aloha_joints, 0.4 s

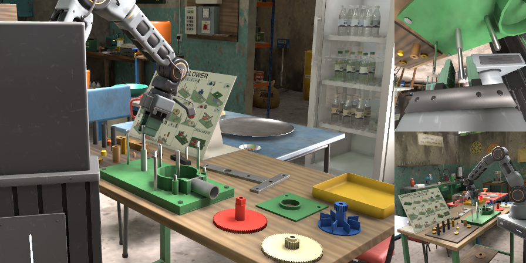R joints 58 20 113 8 70 14, 258 -277 144, -9 39 -91, -97 -23 0, 26. Torso joints 474. Base. Camera -1087 -108 474, 95 -22 -24, -22 -97 1
[1.019, 0.352, 1.970, 0.134, 1.221, 0.243, 0.28, 0.474, 0.000, 0.000, 0.000]

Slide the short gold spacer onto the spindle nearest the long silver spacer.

[0.883, 0.289, 1.896, 0.141, 1.270, 0.356, 0.41, 0.474, 0.000, 0.000, 0.000]
